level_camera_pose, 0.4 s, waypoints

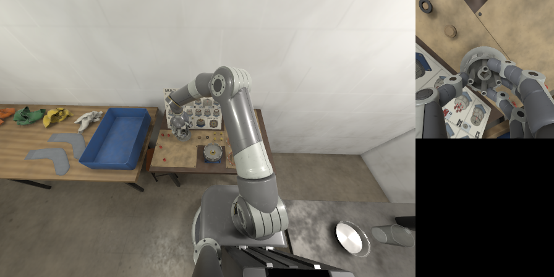R -173 784 570, 0 100 0, -71 0 -71, 56, tips 0 -41 176, 30 13 178, 0 39 178, -30 13 178. Camera 875, 0 84 55, 100 0 0
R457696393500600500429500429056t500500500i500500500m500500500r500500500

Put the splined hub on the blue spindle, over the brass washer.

R478681378499600500429499430041t500512498i500494498m500494499r500494497
